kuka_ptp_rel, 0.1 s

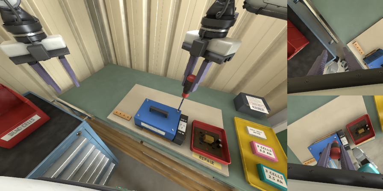R joints 114 29 -91 90 -68 100 -65, 457 -122 267, 0 0 -100, -79 -61 0, 29. L joints 119 67 -94 106 -73 108 83, 400 350 256, 0 0 -100, 68 -74 0, 53. Torso joints 376. Base. Head 8 45. Camera 151 11 497, 70 10 -71, 14 -99 0

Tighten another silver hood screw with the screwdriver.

R: PTP_REL {A1 -1.06, A2 0.08, A3 1.33, A4 0.09, A5 -0.91, A6 0.70, A7 -10.25}
R: GRIP(0.0)
